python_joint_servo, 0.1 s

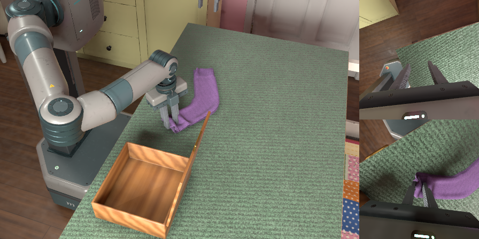R joints 83 48 -90 120 -99 83 -73, 527 -206 14, 5 7 -100, 57 82 9, 24. L joints 95 68 -83 124 98 -98 -40, 473 362 143, 0 0 -100, 99 -12 0, 60. Torso joints 612. Base. Camera 868 -1028 945, -25 65 -72, 94 35 0
right.servo_j([1.447, 0.839, -1.570, 2.100, -1.720, 1.446, -1.269])
right.gripper.move(0.024)
left.servo_j([1.655, 1.179, -1.446, 2.168, 1.706, -1.718, -0.691])
left.gripper.move(0.060)
torso.move(0.612)
base.move(0.000, 0.000, 0.000)

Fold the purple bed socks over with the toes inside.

right.servo_j([1.438, 0.845, -1.570, 2.104, -1.729, 1.431, -1.269])
right.gripper.move(0.017)
left.servo_j([1.657, 1.179, -1.445, 2.167, 1.708, -1.719, -0.691])
